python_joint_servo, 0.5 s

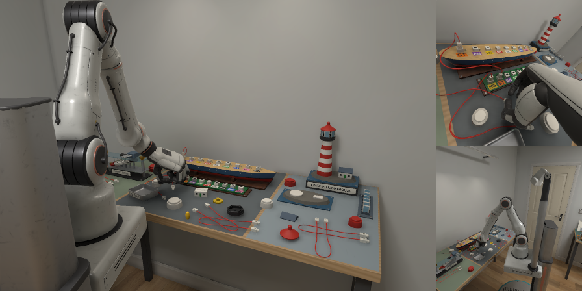R joints -3 21 133 103 -39 -12, 556 -87 24, 23 6 -97, 30 -95 2, 2, tips 24 49 154, 26 83 156, 9 61 104, -14 57 93, -30 56 83. Torso joints 554. Base. Camera -574 -410 534, 95 11 -29, 11 -99 -2
arm.servo_j([-0.051, 0.359, 2.327, 1.804, -0.672, -0.201])
arm.gripper.move(0.002)
arm.move_thumb(0.024, 0.049, 0.154)
arm.move_index(0.026, 0.083, 0.156)
arm.move_middle(0.009, 0.061, 0.104)
arm.move_ring(-0.014, 0.057, 0.093)
arm.move_little(-0.030, 0.056, 0.083)
torso.move(0.554)
base.move(0.000, 0.000, 0.000)

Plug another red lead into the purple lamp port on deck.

arm.servo_j([-0.100, 0.175, 2.290, 1.908, -0.727, -0.279])
arm.gripper.move(0.004)
arm.move_thumb(0.024, 0.048, 0.155)
arm.move_index(0.026, 0.084, 0.157)
arm.move_middle(0.009, 0.061, 0.106)
arm.move_ring(-0.014, 0.057, 0.094)
arm.move_little(-0.030, 0.056, 0.084)
